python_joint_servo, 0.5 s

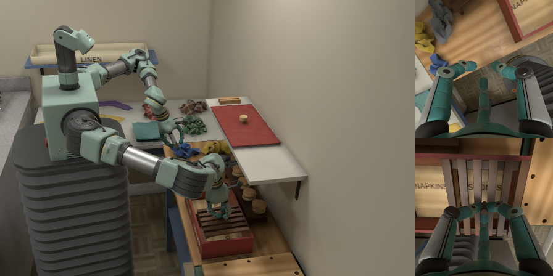R joints 81 46 -107 104 -137 75 -9, 518 -250 139, 23 -2 -97, -56 -82 -12, 8, tips 0 -12 146, 12 7 146, -9 5 146. L joints 95 41 -114 131 -150 85 -22, 449 160 231, 37 -4 -93, -11 -99 0, 32, tips 0 24 146, 21 -12 146, -20 -12 146. Torso joints 487. Base. Camera 18 -1380 1156, 31 82 -49, 94 -33 4
right.servo_j([1.411, 0.796, -1.874, 1.811, -2.400, 1.307, -0.149])
right.gripper.move(0.008)
right.move_thumb(0.000, -0.012, 0.146)
right.move_index(0.012, 0.007, 0.146)
right.move_middle(-0.009, 0.005, 0.146)
left.servo_j([1.651, 0.710, -1.988, 2.295, -2.612, 1.487, -0.379])
left.gripper.move(0.032)
left.move_thumb(0.000, 0.024, 0.146)
left.move_index(0.021, -0.012, 0.146)
left.move_middle(-0.020, -0.012, 0.146)
torso.move(0.487)
base.move(0.000, 0.000, 0.000)

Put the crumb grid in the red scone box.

right.servo_j([1.357, 0.765, -1.893, 1.727, -2.377, 1.232, -0.153])
right.gripper.move(0.000)
right.move_thumb(0.000, 0.005, 0.137)
right.move_index(-0.008, -0.006, 0.133)
right.move_middle(0.011, -0.006, 0.132)
left.servo_j([1.650, 0.710, -1.988, 2.295, -2.613, 1.487, -0.378])
left.move_middle(-0.021, -0.012, 0.146)
